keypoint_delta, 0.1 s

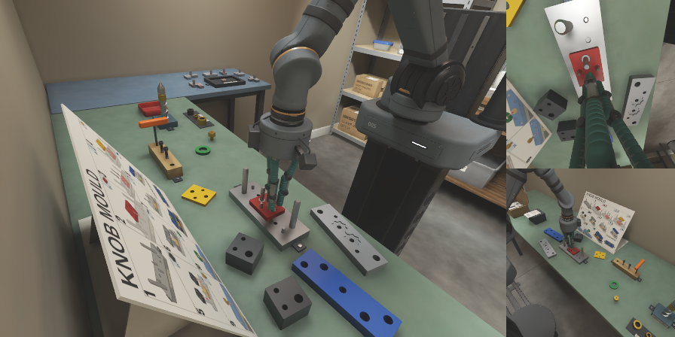R 77 386 458, 0 100 0, 42 0 91, 13. Base. Camera 1266, 4 55 83, 100 -7 0

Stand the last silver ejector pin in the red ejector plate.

R500500500497500494503500506
